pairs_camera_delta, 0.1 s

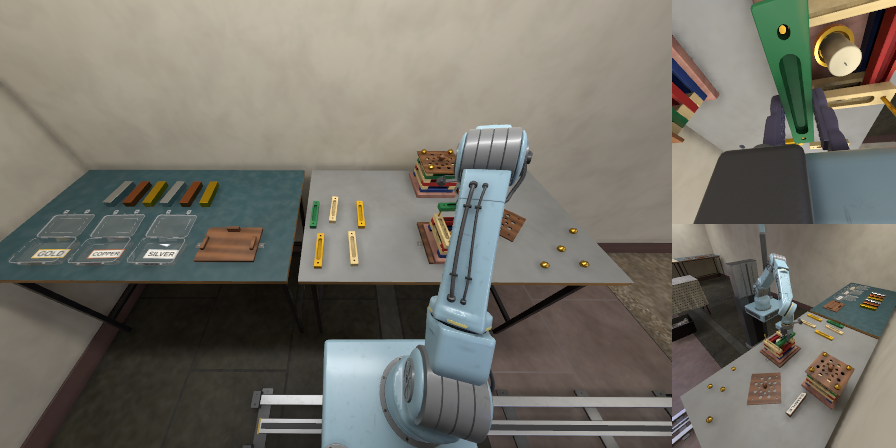R 449 -77 812, 2 64 77, 0 77 -64, 27. Base. Camera 713, 0 -66 -75

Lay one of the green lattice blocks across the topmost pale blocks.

position x=+0 y=+1 z=+2 rotation rx=-0.7 ry=-0.5 rz=+0.4 grip=-10 | base forward=+0 left=+0 turn_left=+0.0
